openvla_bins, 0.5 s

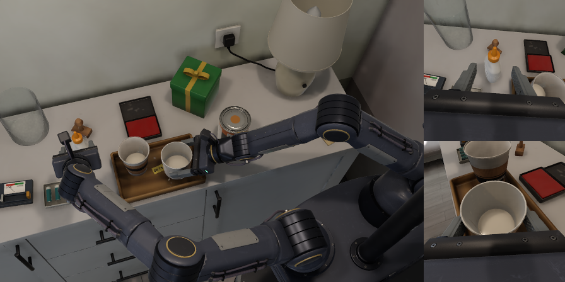R -107 56 1398, -89 19 42, 5 -87 50, 87. L -360 20 1264, -25 -34 91, 96 -23 18, 62. Camera 1311, 5 -50 -87

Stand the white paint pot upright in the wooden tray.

128 130 132 128 128 128 188 128 128 128 128 128 128 143
